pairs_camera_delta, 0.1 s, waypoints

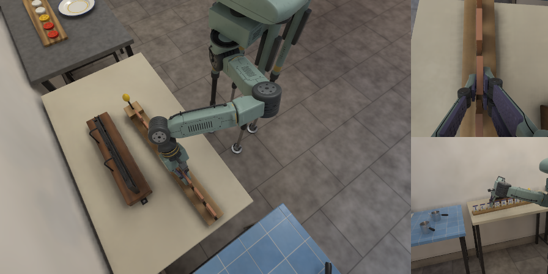R -77 156 817, 28 72 64, -79 55 -28, 8. Base. Camera 864, 0 -45 -90

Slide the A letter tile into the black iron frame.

position x=+0 y=-3 z=-5 rotation rx=+0.0 ry=-0.1 rz=+0.1 grip=-8 | base forward=+0 left=+1 turn_left=+0.0
